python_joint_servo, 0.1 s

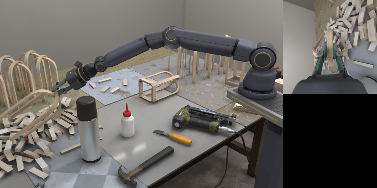R joints -39 79 34 43 136 -6 78, 578 631 229, 39 76 -51, 8 -58 -81, 17. Camera -546 820 736, 80 -42 -44, -47 -88 -1
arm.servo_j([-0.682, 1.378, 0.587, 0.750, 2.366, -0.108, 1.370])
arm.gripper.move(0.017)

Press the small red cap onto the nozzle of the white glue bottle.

arm.servo_j([-0.674, 1.359, 0.570, 0.783, 2.369, -0.089, 1.384])
arm.gripper.move(0.000)
